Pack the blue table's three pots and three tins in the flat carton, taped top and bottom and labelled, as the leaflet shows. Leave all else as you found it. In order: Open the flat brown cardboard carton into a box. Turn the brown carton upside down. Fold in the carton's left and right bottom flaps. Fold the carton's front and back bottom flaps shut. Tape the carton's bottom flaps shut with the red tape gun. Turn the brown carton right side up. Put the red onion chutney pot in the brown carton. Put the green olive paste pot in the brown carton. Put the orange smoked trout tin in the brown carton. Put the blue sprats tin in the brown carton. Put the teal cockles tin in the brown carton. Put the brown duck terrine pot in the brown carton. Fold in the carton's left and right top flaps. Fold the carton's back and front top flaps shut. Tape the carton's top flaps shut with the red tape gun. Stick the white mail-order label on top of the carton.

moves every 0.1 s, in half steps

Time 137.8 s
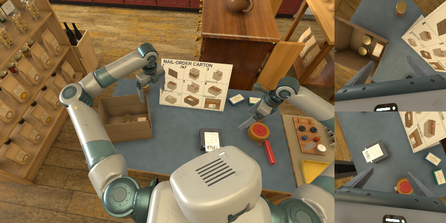C555 R593703376474596508561510579122e671658314 L475695412500600499580501560122e405645368

R647504464493528493500 L559486545501588498500
R644504465493528493500 L557486544501588498500
R639504466494526491500 L556488543503584499500
R636506467494526491500e529486418 L554488541503580499500e566490528
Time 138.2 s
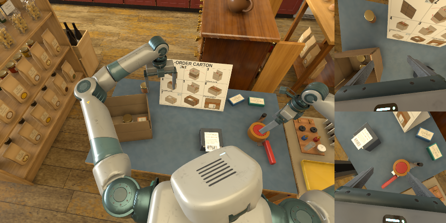C555 R620704369480598508574510566122e680657295 L486692421500600499600500509122e417645375

R637506465494526491500 L549490538503574499500e562488525
R642504466494528491500 L544490532502566501500e560488522
R643504464494528491500 L528494519502544501500
R643504464494528491500 L513498509501522498500
